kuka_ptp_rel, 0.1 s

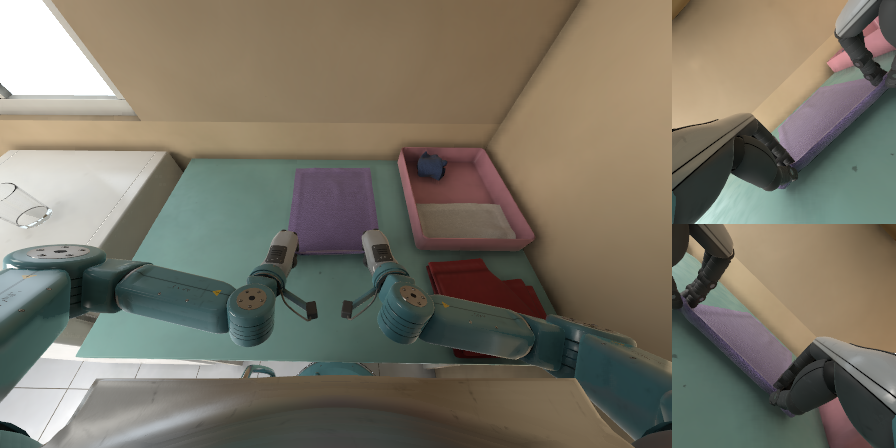R joints 31 32 -75 130 -30 -85 73, 411 -75 848, 44 4 -90, 90 7 44, 1, tips 14 34 125, 17 50 125, 4 51 126. L joints 59 37 -104 133 -21 -95 98, 408 100 849, 44 -3 -90, -90 5 -44, 0, tips 13 -35 124, 17 -50 125, 4 -49 127. Torso joints 289. Base. Head 0 55. Camera 147 0 1333, 57 0 -82, 0 -100 0

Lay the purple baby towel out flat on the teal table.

R: GRIP(0.0)
L: PTP_REL {A1 -0.01, A2 -0.02, A3 -0.01, A4 0.02, A5 -0.03, A6 -0.05, A7 -0.01}
